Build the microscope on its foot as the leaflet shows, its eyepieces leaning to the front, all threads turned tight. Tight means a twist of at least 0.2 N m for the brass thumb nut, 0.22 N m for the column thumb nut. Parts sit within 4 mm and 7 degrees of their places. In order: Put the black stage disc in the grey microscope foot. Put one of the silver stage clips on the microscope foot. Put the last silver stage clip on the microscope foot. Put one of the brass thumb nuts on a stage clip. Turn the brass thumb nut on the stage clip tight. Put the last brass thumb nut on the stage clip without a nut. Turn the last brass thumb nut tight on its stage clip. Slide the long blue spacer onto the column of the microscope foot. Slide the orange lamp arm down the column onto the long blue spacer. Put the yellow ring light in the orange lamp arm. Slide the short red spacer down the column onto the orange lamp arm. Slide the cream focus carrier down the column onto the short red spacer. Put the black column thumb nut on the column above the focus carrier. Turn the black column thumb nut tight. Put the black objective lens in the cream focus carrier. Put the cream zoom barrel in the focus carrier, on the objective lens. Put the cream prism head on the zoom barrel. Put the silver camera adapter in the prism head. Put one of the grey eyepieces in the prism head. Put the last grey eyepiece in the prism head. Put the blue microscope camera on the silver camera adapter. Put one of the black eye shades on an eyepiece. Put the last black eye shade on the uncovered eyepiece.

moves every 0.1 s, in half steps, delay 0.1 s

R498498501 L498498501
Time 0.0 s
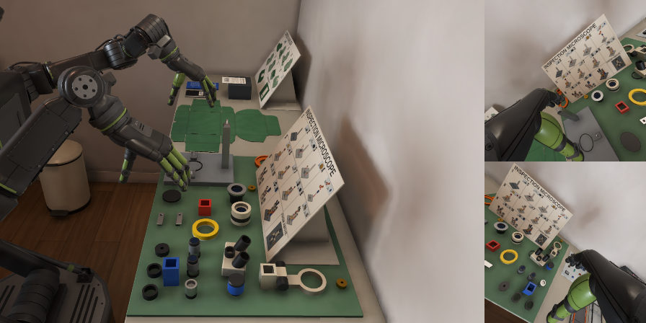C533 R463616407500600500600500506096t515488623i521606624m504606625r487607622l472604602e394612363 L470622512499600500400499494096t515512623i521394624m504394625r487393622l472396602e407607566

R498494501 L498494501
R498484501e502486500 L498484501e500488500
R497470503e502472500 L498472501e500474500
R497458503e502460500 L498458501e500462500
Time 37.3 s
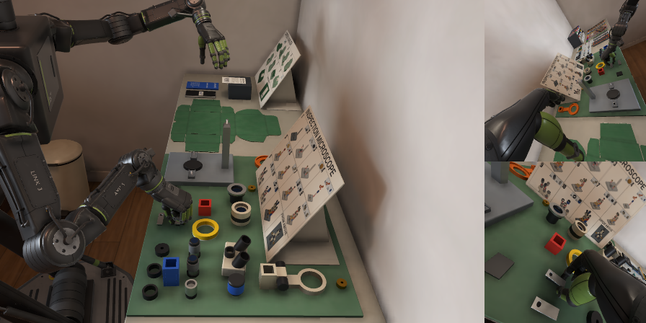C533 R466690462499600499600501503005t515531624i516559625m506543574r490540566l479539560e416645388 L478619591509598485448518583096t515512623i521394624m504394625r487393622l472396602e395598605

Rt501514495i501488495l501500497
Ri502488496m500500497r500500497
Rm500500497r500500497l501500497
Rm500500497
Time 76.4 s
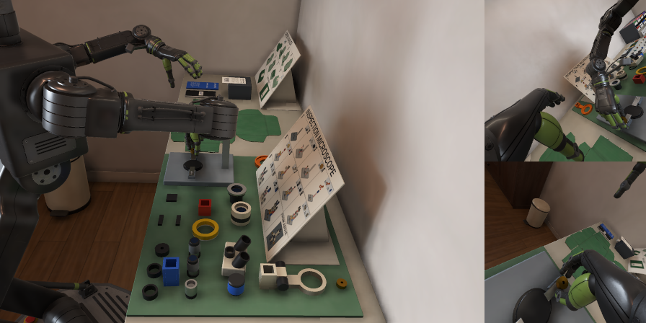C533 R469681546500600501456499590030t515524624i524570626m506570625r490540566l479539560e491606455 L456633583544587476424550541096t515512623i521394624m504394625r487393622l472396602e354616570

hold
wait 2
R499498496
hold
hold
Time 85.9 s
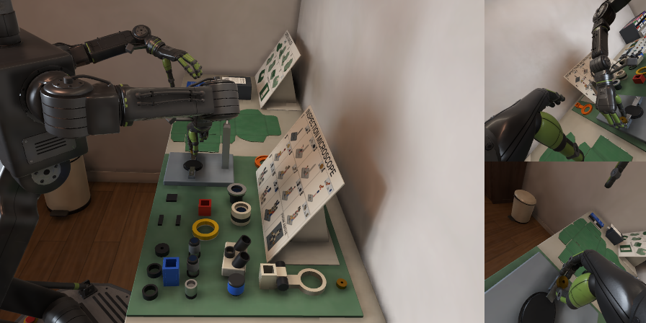C533 R469681546500600500467500594026t515527624i524568625m506567625r490540566l479539560e492599457 L455633583544587476424550540096t515512623i521394624m504394625r487393622l472396602e354616570

R499500494501478502500t500499500
hold
R499498498
hold
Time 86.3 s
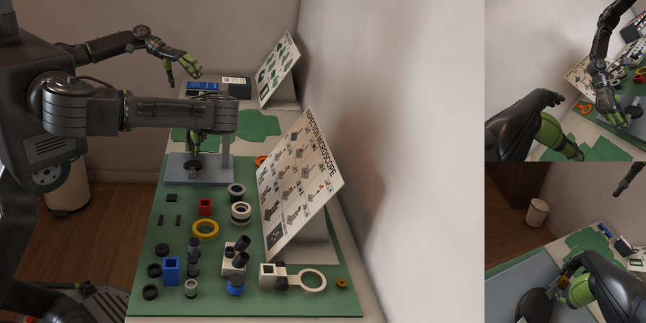C533 R469681546499600501458499591027t515526624i524568625m506567625r490540566l479539560e492603456 L456633583544587476424550541096t515512623i521394624m504394625r487393622l472396602e354616570

hold
R499498498500502498500t500503500i500497500m500497500
R499496498500504500500t500505500i500495500m500495500
R499496498500504500500t500505500i500495500m500495500
R499498496500506500500t500505500i500494500m500495500
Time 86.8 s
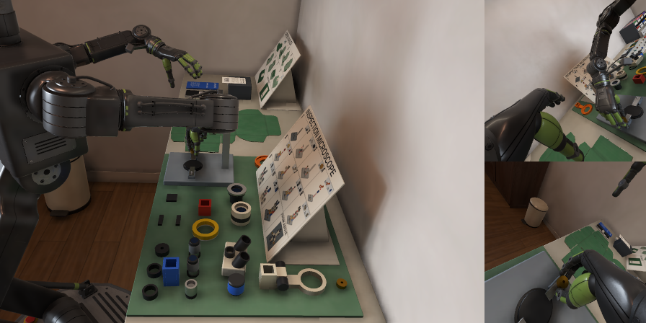C533 R469681546500600501460499592021t515528625i524564626m506564626r490540566l479539560e492602456 L456633583544587476423550540096t515512623i521394624m504394625r487393622l472396602e354616570

R499500496500520500500t500504499i500498499m500498499
R501500496498536500500t501512496i499495498m500494497r500500498l500500498e500474508
R501500496499544498500t502519493i498491496m500490495r500500497l501500497e501480504
R501498496500546498500t503517494i498491497
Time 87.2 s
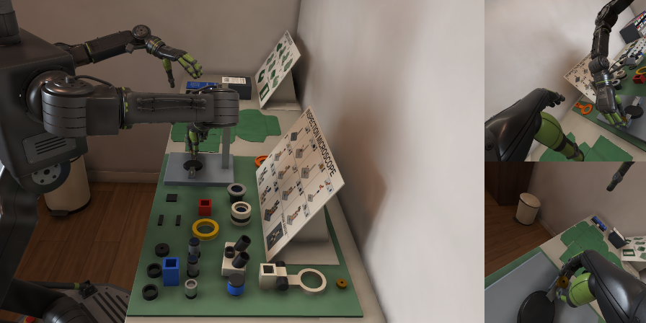C533 R469681546500600500481500598018t515531624i524563625m506564625r490540565l479539558e492598457 L455633583544587476424550540096t515512623i521394624m504394625r487393622l472396602e354616570

R501498496500550500500t502513496i499493498m499492497r500500497l501501497
R500498498500564500500t502514496i499493498m499491496r500500497
R500498498502576500500t502516495i499492498m499490496l500500498
R502496499502586500500t502515496r500500497l500500498e479542518
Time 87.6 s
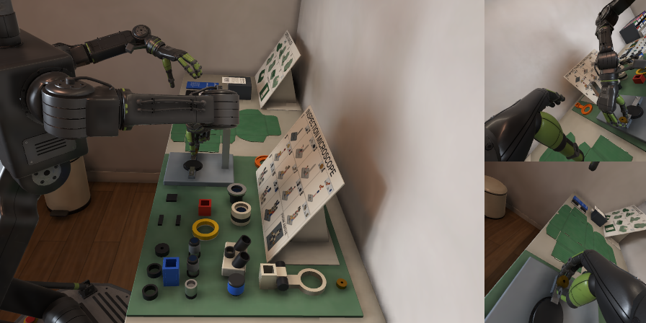C533 R469681546500600500518500598018t515531624i524563625m506564625r490540562l479540556e491604456 L455633583544587476424550540096t515512623i521394624m504394625r487393622l472396602e354617570

R502496499500598500500t502513496i498493498m500492497l500500498
R500496498500608498500r500500497l500501498e452538557
R500496498500614498500t501514496r500501497l500501498
R501496496500614500500l500501498e432528570
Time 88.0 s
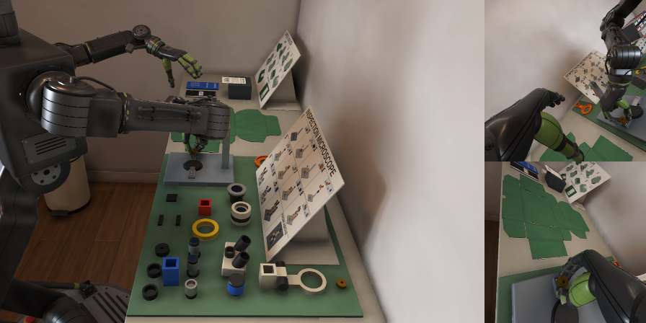C533 R469681546499600501579500561018t516530624i523563625m506563625r491540559l479540553e482613466 L455633583544587476424550540096t515512623i521394624m504394625r487393622l472396602e354616570

R501496496498612500500t501515495
R501496496498612500500t501514496i499494498r499501499l500501499
R501496496498610500500
R499498494498594500500t501509498i500496499m500495498e419502557
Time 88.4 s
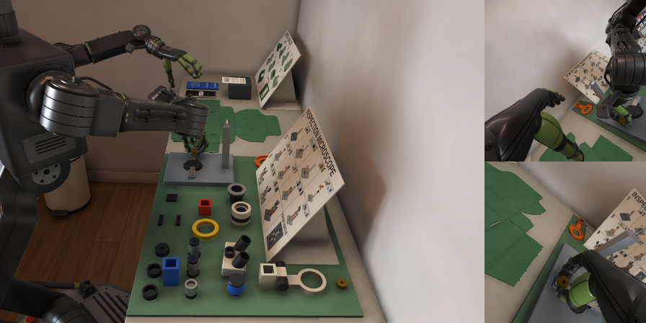C533 R469682546499600501598501481018t515530624i523562625m506563625r490542557l478541551e465618480 L455633583544587476423550540096t515512623i521394624m504394625r487393622l472396602e354616570

R499498494499552498500t500502500i500499500m500499500r501500500
R499496494500516500500t500499500i500501500m500502500l500499500
Rt500497500i499503500m500504500
Rt500496500i499504500m500505500
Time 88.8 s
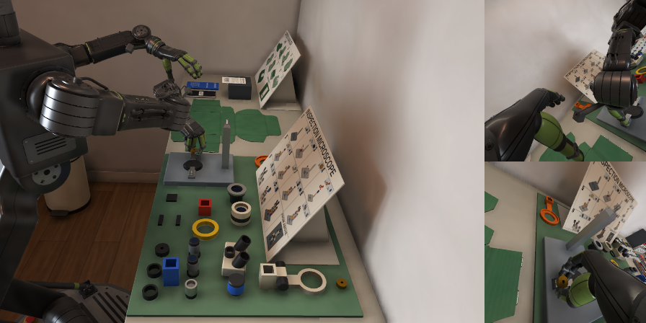C533 R469681546499600501586501449022t515528624i524565625m506565625r491542557l478541551e460617484 L456633583544587476424550541096t515512623i521394624m504394625r487393622l472396602e354617570

hold
Ri500503500m500502500r500499501l501500501
Rr499500503
Rt500499500r499499504l501499505
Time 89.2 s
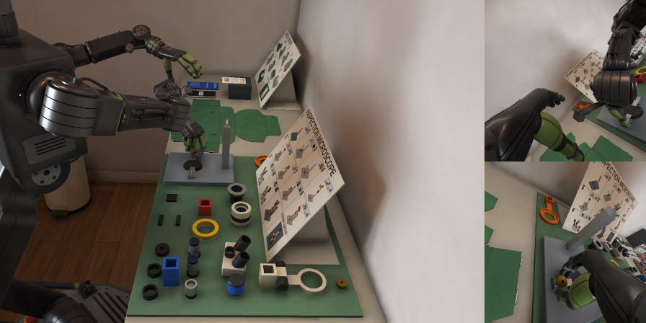C533 R469681546499600501587501450029t515525624i523568625m506569625r491541557l478541552e460617484 L455633583544587476424550540096t515512623i521394624m504394625r487393622l472396602e354617570

Rr499499507l500499504
R501498496500488498500
R503498497500450498500r500500504l500500502
R502498499500414500500r500500502
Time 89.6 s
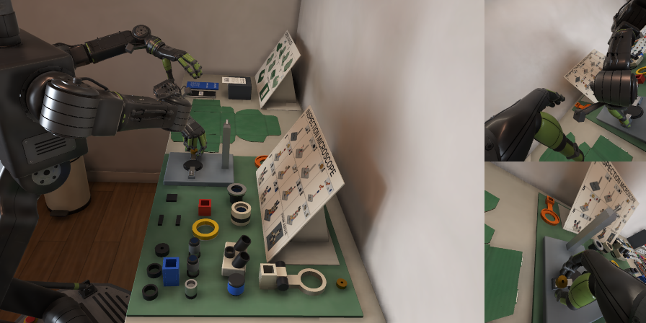C533 R469682546500600501590500457030t515525624i523569625m506569625r490540564l478540556e464617482 L455633583544587476424550540096t515512623i521394624m504394625r487393622l472396602e354617570

R501496496502394500500l500500502e584484439
R501496496502388500500r500500501
R499498496500388500500l500500502e575470435
R499500498500388500500
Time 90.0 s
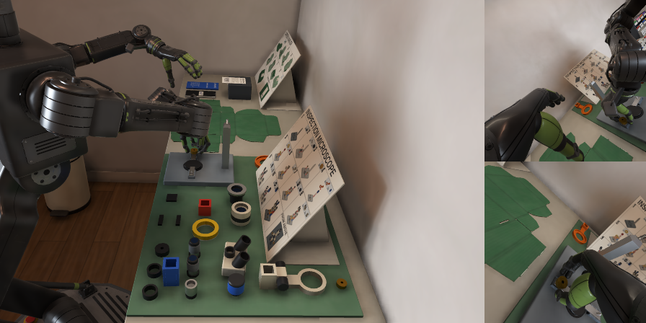C533 R469681546500600501590499543030t515525624i523569625m506569625r490540566l478540558e481613468 L456633582544587476424550541096t515512623i521394624m504394625r487393622l472396602e354617570

R499498498500388502500e558466437
R500498498500390502500l501499501
R502496499502400500500e533462463
R500498498501414502500e520454484
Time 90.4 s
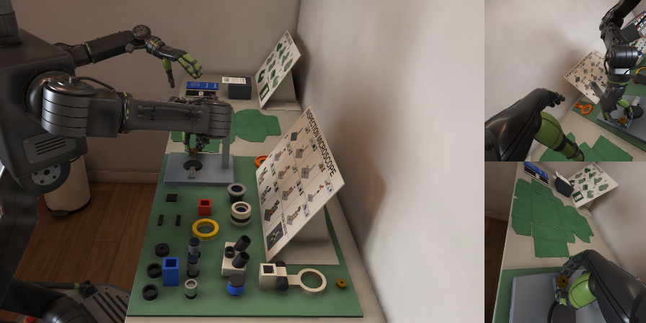C533 R469682545501600500532500595030t515525624i523569625m506569625r490540566l479539560e491605457 L456633583544587476424550540096t515512623i521394624m504394625r487393622l472396602e354617570

R500496500501424502500t500502500m500499500e509442506
R502496500501440502500t500507499i500497499m500497499r500500499l500500499
R502496500502454500500t501513497i500494499m500494498r500500497l500500498
R500496500500460500500t500499500i500499500m500499500r500500501l500501500
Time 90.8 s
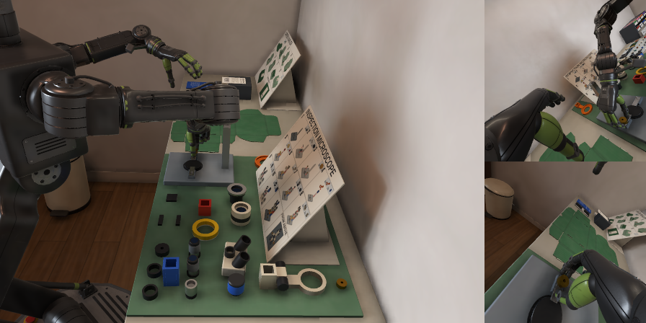C533 R469682545500600500490500599024t515528624i523568625m506568625r490540566l479539559e492595458 L456633583544587476423550540096t515512623i521394624m504394625r487393622l472396602e354616570

R498496500500460500500m500501501r500500501l500500501
R498496500502460500500t499494501e500554484
R499498496502466500500t499498500i500496500m500496500
Ri500496500m500495500
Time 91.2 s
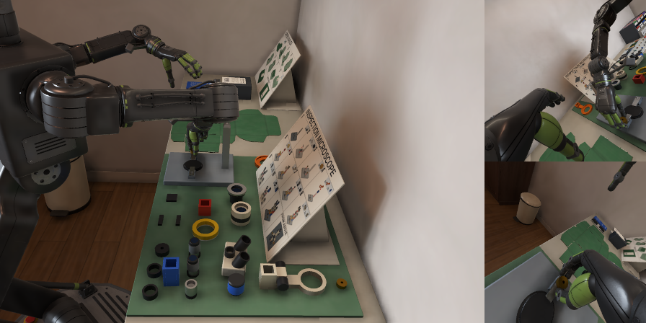C533 R469681546500600501460499592026t515525624i523567625m507567625r490540566l479539560e492602456 L455633583544587476424550541096t515512623i521394624m504394625r487393622l472396602e354616570

R499498496500494500500t500501500i500496500m500495500
Ri500501500m500499500
Rt501508498i500497499m500497498r500500499l500500499
Rt501516496i499493498m499493497r500500497l501500497
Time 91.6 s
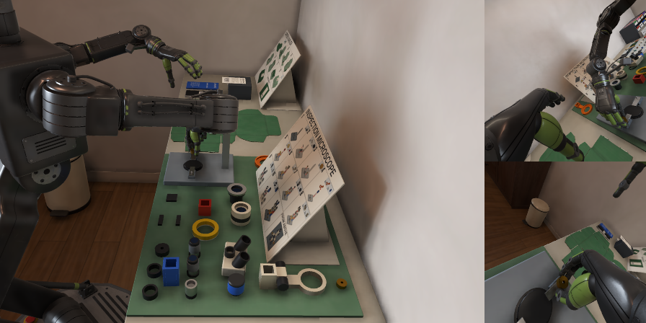C533 R469681546500600501457499590023t515526624i523565625m507564626r490540566l479539560e492603456 L455633583544587476424550540096t515512623i521394624m504394625r487393622l472396602e354616570

Rt502520494i499490497m499490496
Rr500500497
R499496498500508500500t501512497i499493498m500492497r500500497l501500497
R499498498500524500500t501511497e502468511
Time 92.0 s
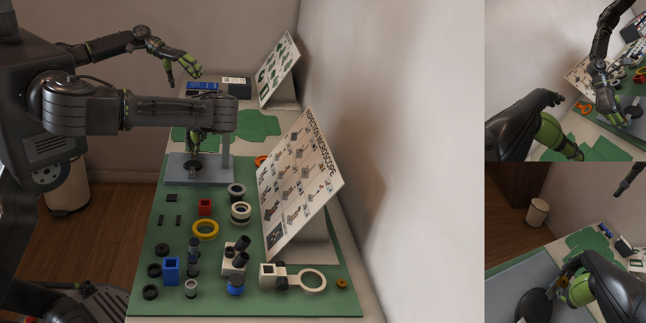C533 R469681546500600501458499591018t515531623i524563625m506563625r490540563l479539557e492602456 L456633583544587476424550541096t515512623i521394624m504394625r487393622l472396602e354616570

R501498496500538500500r500500497
R501498496500542500500r500500497l500500498e500470510
R501498496500542500500t501514496i499492498l500500498e500500500
R501498496500544500500t501512497i499493498r500501497
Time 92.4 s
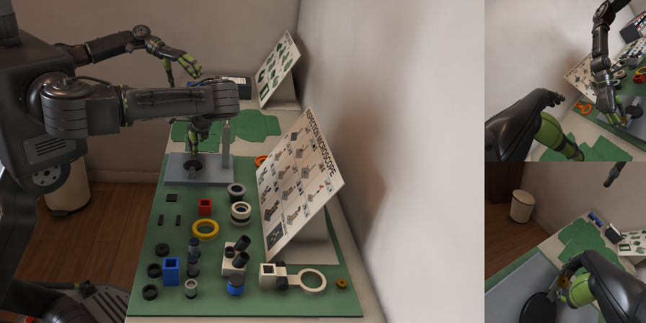C533 R469681546500600501486499599018t515530624i524563625m506563625r490540559l479539553e492596458 L455633583544587476424550540096t515512623i521394624m504394625r487393622l472396602e354617570

R501498496500556500500l500501498
R501498496500570500500t502515495i498491497m500491496l500501499
R500498498500582498500t502517495i498490497m500490496r499501499
R500498498500594498500m499489496l500501499e472542531
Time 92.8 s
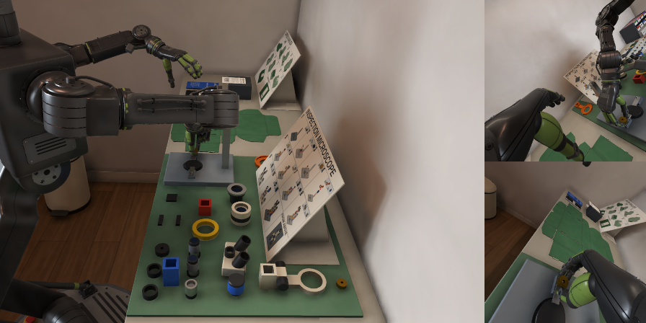C533 R469681546499600500526500596018t515531624i524563625m506563625r491541557l479540552e491604457 L456633583544587476424550540096t515512623i521394624m504394625r487393622l472396602e354617570

R500498498500608500500t502517494m499490496r499502499
R500498498500614500500l500501499e444536563
R501498496500614500500
R501498496498614500500e426528569
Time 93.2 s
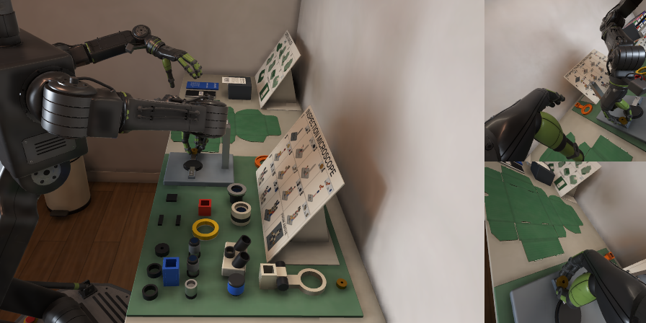C533 R469682546499600501592500540018t515530624i523563625m506562625r490542556l478541551e480612469 L455633583544587476424550541096t515512623i521394624m504394625r487393622l472396602e354616570

R501496496498614500500
R501496496499610498500
R499498496498604500500t501515496i499492498m500494498
R499498494498568500500t500506499i500497499m500497499
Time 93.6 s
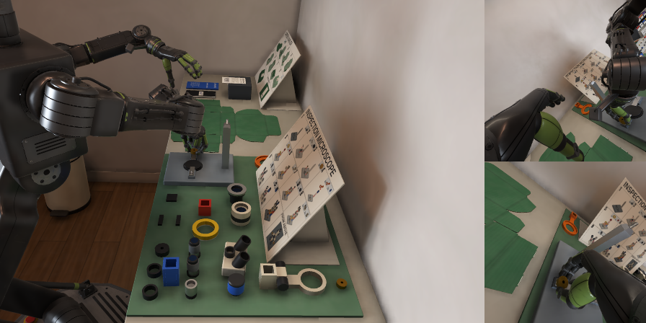C533 R469682546500600501595501469018t515530624i523563625m506562625r490542556l478541551e462617483 L455633583544587476424550540096t515512623i521394624m504394625r487393622l472396602e354617570

R499496494500526500500t500499500i500501500m500501500
Rt500497500i500503500m500503500
Rt500495500i499504500m500504500
hold
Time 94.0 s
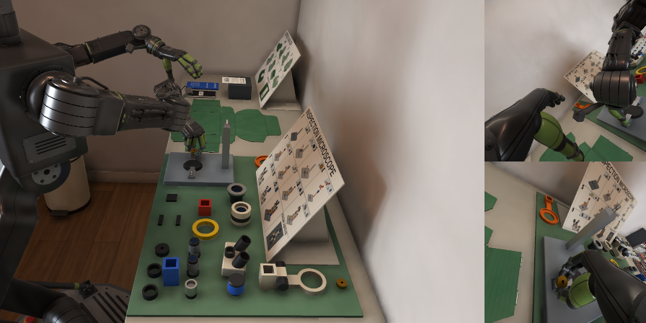C533 R469681546499600501586501449022t515528624i524565625m506564625r490542556l478541551e460617484 L456633583544587476424550541096t515512623i521394624m504394625r487393622l472396602e354616570

Rt500498500i500503500m500504500r500499502l500499501
Rt500499500m500503500r501497503l500498505
R500498498500494500500r500498506
R500498498500460498500i500501500r500499504e533492483
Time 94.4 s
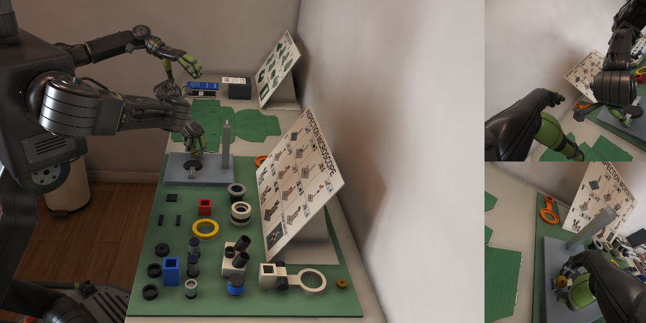C533 R469682546499600501587501451029t515525624i524569625m506569625r490540559l478539555e460617484 L455633583544587476424550540096t515512623i521394624m504394625r487393622l472396602e354617570

R502498499502418499500m500501500r500500503l501500502
R503498497502394500500r500500502l501500502
R501498494500388500500r500500502e582476439
R499496496500388500500r500500502l500500502
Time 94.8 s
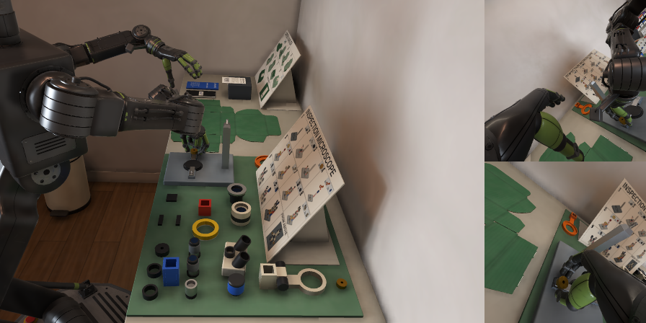C533 R469682546500600501598500520030t515524624i524569625m506570625r490540563l479539557e476614473 L456633582544587476424550541096t515512623i521394624m504394625r487393622l472396602e354617570

R499498498500388500500r500500502e569466434
R499498498500388502500r500500502l500500502
R500498498500388502500r500500502e551462440
R500496498502396500500
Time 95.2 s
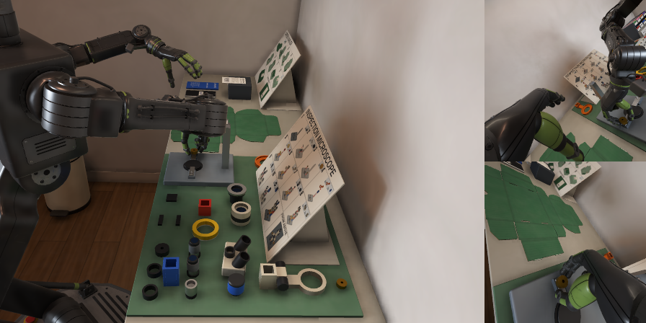C533 R469682546500600500560500580030t515524624i524569625m506570625r490540565l478539559e489606460 L455633583544587476424550540096t515512623i521394624m504394625r487393622l472396602e354617570

R500496498501408502500
R500498498500420502500e509440504
R502496500501438502500t500505499i500497499m500497499r500500499l501500499
R501494502502454500500t501513498i499494499m500493498r500500497l501500497
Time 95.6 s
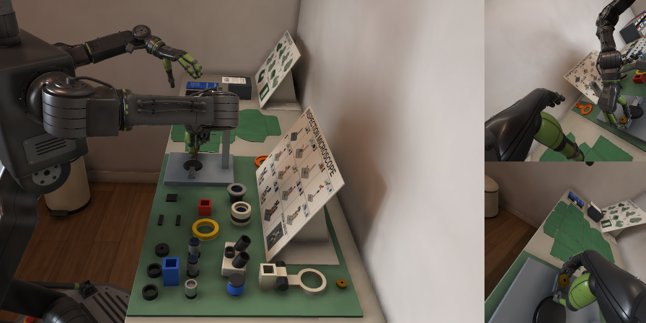C533 R469682545500600500498500600030t515524624i524569625m506570625r490540566l478539560e492596458 L456633582544587476423550540096t515512623i521394624m504394625r487393622l472396602e354617570

R500496502502462500500t502520495i499490498m500490497
R500496500502462500500t500496501i500502501m500501501r500500501l500500501e499518498
R500496500500462500500t499501500i500501500m500500501r500501501l500500501e502552482
R499498498500466500500t499506498i500498499m500498499r500501498l500501499
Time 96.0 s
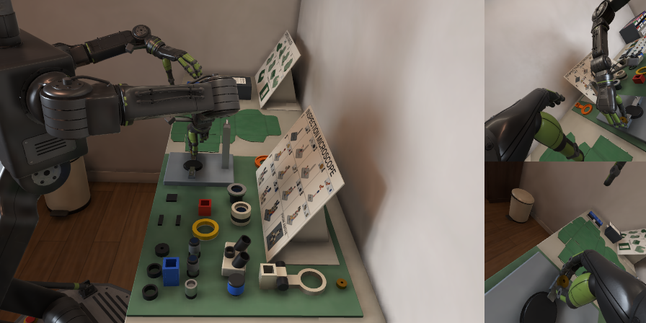C533 R469681546500600501470499595022t517529624i523566625m506566625r490540564l479539558e492598458 L455633583544587476424550541096t515512623i521394624m504394625r487393622l472396602e354616570

R497500495500478502500t499497500i500501500m500502500r500500501l500500501
Rt499495502
Rt499494502m500503501r500500502l500500502
Rt500498501m500501501r500500501l500500501
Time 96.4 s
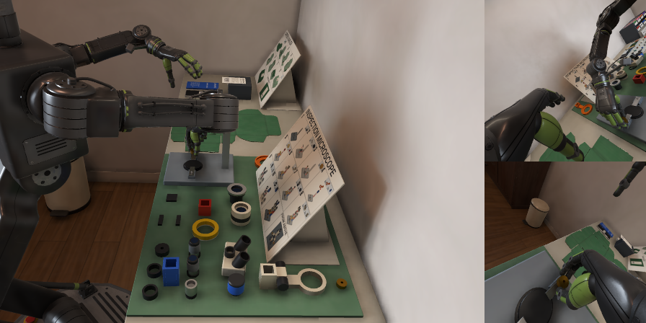C533 R469681546499600500458499591026t515526624i523567625m506567625r490540565l479539559e492602457 L456633583544587476424550541096t515512623i521394624m504394625r487393622l472396602e354617570

hold
Rt500499499i500502500m500501500
hold
Rt500499500
Rm500501500
hold
R499498498500496498500
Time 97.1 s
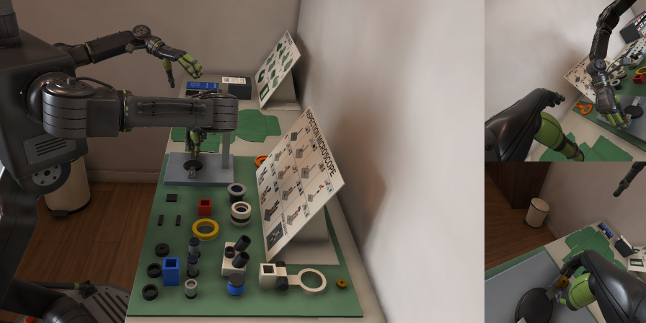C533 R469681546499600500458499591030t515524625i523569625m506569625r490540566l478539560e492602457 L456633583544587476424550540096t515512623i521394624m504394625r487393622l472396602e354617570

R499498498502494499500
hold
R499498498500500500500
R499498498
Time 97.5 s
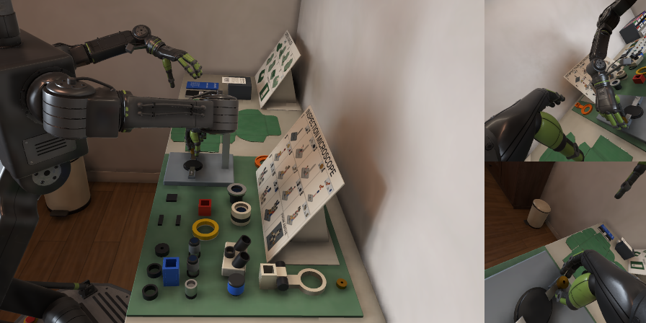C533 R469681546500600501456499590030t515524625i523569625m506570625r490540566l478539560e492603456 L456633583544587476424550541096t515512623i521394624m504394625r487393622l472396602e354617570

hold
Rt500506500i500492500m500490500
R500498498500504500500i500490500
R500498498500506500500t500506500m500495500
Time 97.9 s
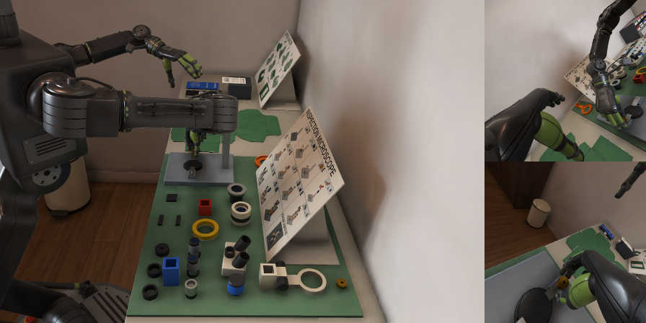C533 R469681546500600501457499590020t515528625i524563626m506563626r490540566l478539560e492603457 L456633583544587476424550540096t515512623i521394624m504394625r487393622l472396602e354617570

Ri500501500m500500499
R499498496500506500500t501508498i500498499m500496498l501500499
R499498498500520500500t502516495i499494498m500491497r500500497l501500497e499468514
R499498498500534498500t503521492i498489496m500487495
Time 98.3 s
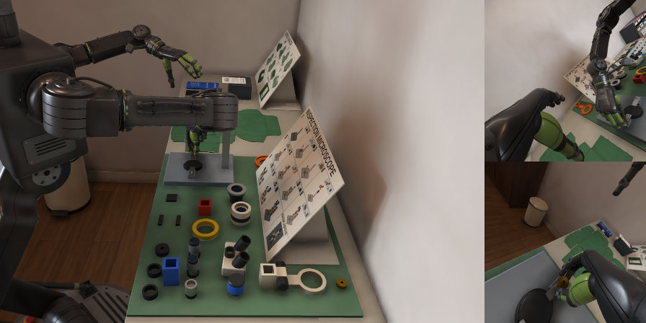C533 R469682546500600501467499594018t515530624i524564625m506563626r490540564l479539558e492599458 L456633582544587476423550540096t515512623i521394624m504394625r487393622l472396602e354617570

R499498498500538498500r500500497e493452523
R499498498500538500500t503520493i498488496m499488495r500500497l501500497e496488507
R499498498500538502500r500500497
R499498496500546502500t503521493r500500497
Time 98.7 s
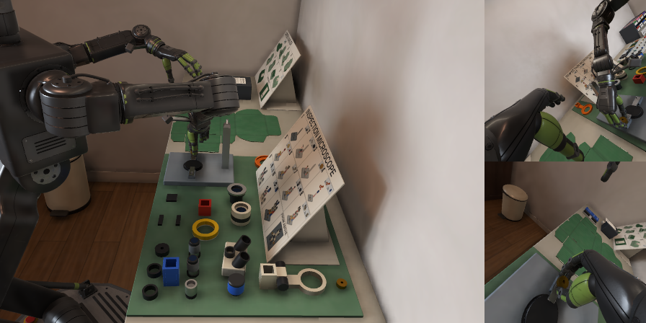C533 R469682546500600500490500600017t515530624i524562625m506562625r491540561l479539555e491594459 L455633583544587476424550541096t515512623i521394624m504394625r487393622l472396602e354616570

R499498496500562500500r500500497l500500498
R499496498502576499500
R500496498502590499500e481546518
R500496498500602500500i498489497r499501498l500501498
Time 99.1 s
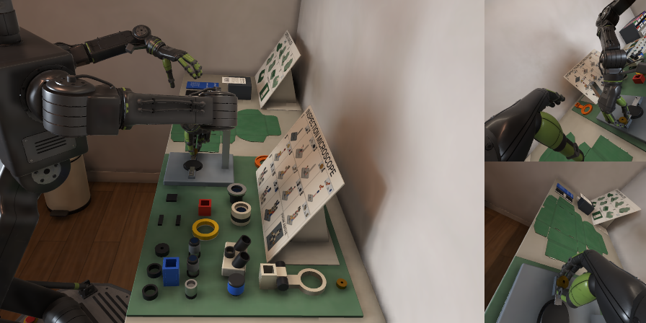C533 R469682546500600501543499590017t515530624i524563625m506562625r491540559l479539553e490604459 L456633583544587476424550541096t515512623i521394624m504394625r487393622l472396602e354616570

R499496498500610500500e454534557
R499496498500614500500
R499496498500614500500
R499496498500614500500m500490496r500502499l500501499e420530570
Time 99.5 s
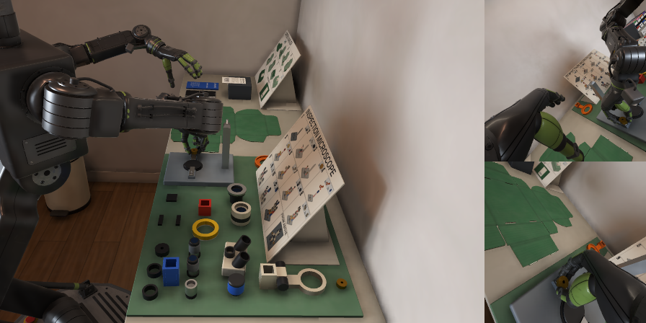C533 R469682546500600501595500530017t515530624i524563625m506562625r490540557l479540552e478612472 L455633583544587476423550540096t515512623i521394624m504394625r487393622l472396602e354617570

R499496498500614500500
R499496498498612500500
R497498495498588501500t501512497i499494498m500494498
R497498495500546502500t500501500i500499500m500499500r500499500l500499501
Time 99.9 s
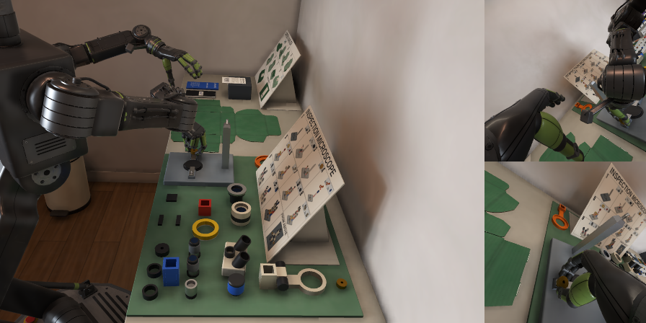C533 R469682546500600501589500455017t515530624i524563625m506562626r490542556l478541551e461617484 L455633583544587476424550540096t515512623i521394624m504394625r487393622l472396602e354617570

Rt500498500i500502500m500502500
Rt500496500i500504500m500504500
R499498496500498500500t500494499i499506499m500507499r500499502l501500502
Rt500495500i499506499r500498503l501498503
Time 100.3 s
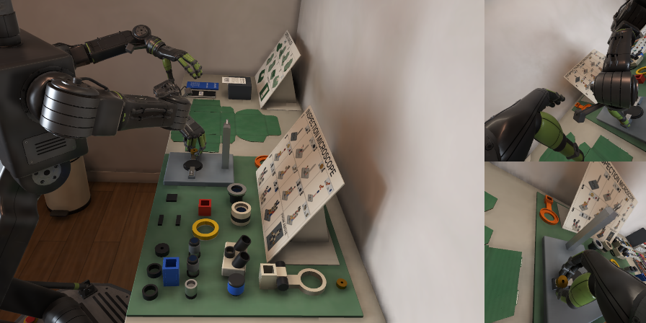C533 R469682546500600501586500450028t515525624i524568625m506568625r490541557l478540552e459617485 L455633582544587476424550541096t515512623i521394624m504394625r487393622l472396602e354617570

Rt500497500i500503500r500499506l501499505
Rm500501500r500500504l500499503
R500496498500480500500r500500503l500499503
R500496498502438500500t501501500i500499500r500500502l500500502e553490473
